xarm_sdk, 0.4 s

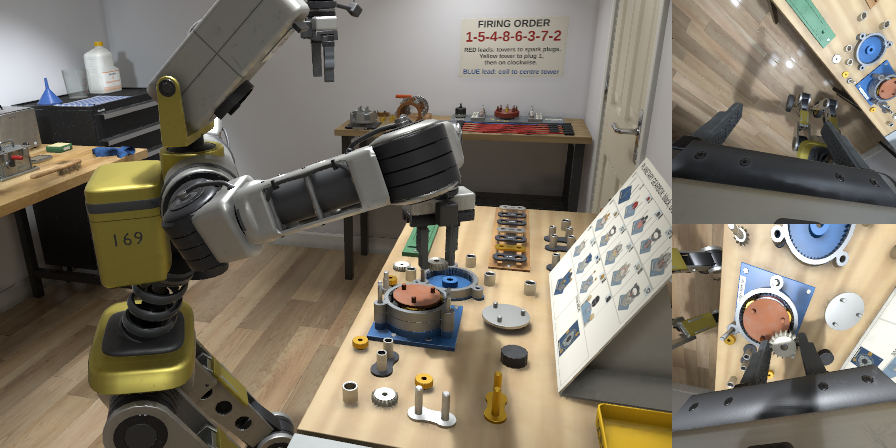R 427 -117 956, 0 0 -100, 100 -1 0, 38. L 339 340 1229, 0 0 -100, 0 -100 0, 110. Base. Camera 54 -972 1366, 21 91 -35, 97 -24 -3
right.set_servo_cartesian([427.2, -117.3, 956.5, 179.9, 0.0, 89.7])
right.set_gripper_position(292)
left.set_servo_cartesian([338.5, 340.4, 1229.3, 180.0, -0.1, 0.1])
left.set_gripper_position(850)
base.move(0.0, 0.0, 0.0)

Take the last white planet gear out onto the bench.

right.set_servo_cartesian([422.8, -191.3, 946.9, 180.0, 0.0, 89.8])
right.set_gripper_position(249)
left.set_servo_cartesian([338.6, 340.1, 1229.4, 180.0, -0.1, 0.1])
base.move(-0.2, 0.0, 0.0)
